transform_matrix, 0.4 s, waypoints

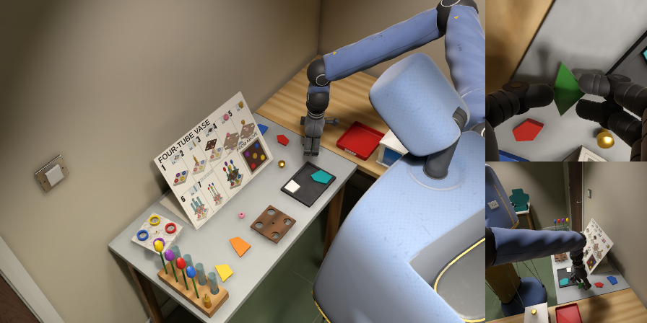R 729 -280 51, 8 -1 -100, -76 65 -6, 23, tips 0 -24 159, 15 21 160, -15 22 160. Base. Camera -281 578 1460, 58 -32 -75, -53 -84 -5
matrix: -0.646 -0.759 0.079 0.729 -0.762 0.648 -0.006 -0.280 -0.047 -0.064 -0.997 0.051; gripper: 0.023; thumb: 0.000 -0.024 0.159; index: 0.015 0.021 0.160; middle: -0.015 0.022 0.160
base: 0.000 0.000 0.000

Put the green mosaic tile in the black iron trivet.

matrix: -0.936 -0.259 0.236 0.697 -0.268 0.963 -0.004 -0.236 -0.226 -0.067 -0.972 0.066; gripper: 0.008; thumb: 0.000 -0.016 0.154; index: 0.015 0.015 0.157; middle: -0.015 0.015 0.157
